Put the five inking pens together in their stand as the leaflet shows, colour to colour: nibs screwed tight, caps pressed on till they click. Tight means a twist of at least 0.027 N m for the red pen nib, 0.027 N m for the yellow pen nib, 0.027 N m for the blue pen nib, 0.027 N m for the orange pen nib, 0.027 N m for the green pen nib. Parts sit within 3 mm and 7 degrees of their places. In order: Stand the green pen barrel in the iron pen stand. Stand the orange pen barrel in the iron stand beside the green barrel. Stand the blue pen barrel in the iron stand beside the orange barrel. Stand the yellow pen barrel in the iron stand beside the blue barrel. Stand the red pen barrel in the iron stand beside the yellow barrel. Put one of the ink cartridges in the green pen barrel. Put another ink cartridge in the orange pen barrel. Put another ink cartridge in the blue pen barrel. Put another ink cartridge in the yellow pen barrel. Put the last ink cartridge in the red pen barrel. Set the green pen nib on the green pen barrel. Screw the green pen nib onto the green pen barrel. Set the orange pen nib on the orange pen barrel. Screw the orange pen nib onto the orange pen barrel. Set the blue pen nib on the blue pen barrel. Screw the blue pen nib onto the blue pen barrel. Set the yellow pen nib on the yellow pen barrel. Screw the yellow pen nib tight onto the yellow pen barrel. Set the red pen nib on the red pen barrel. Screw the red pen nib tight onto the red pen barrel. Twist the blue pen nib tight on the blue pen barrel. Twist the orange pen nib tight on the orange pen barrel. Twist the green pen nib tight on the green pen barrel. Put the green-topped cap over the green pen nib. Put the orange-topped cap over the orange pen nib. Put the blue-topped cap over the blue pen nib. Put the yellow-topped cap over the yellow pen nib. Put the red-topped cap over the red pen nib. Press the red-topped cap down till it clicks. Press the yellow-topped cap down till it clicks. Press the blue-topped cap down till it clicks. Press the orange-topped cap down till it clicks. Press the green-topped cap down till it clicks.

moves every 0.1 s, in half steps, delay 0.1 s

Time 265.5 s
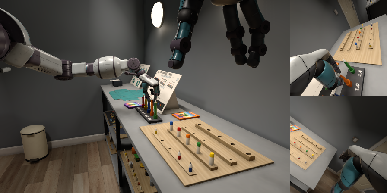C514 R529503326500600500593500537119t521486652i530630654m506630655e439451221 L510575529509600498411509545004t522461653i524428655m509444587e371527539

Lt502487498i502512498
Lt499488498i502512497
hold
hold
hold
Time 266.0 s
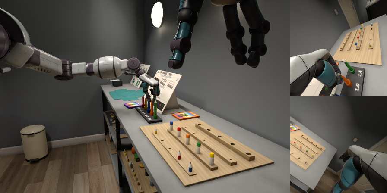C514 R528503326500600500593500537119t521486652i530630654m506630655e439451221 L510575529509600498411509545000t522458653i525431655m509444587e371527539

hold
Lt500489497
hold
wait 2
Lt502490497i501509497
Lt501496498i501504498
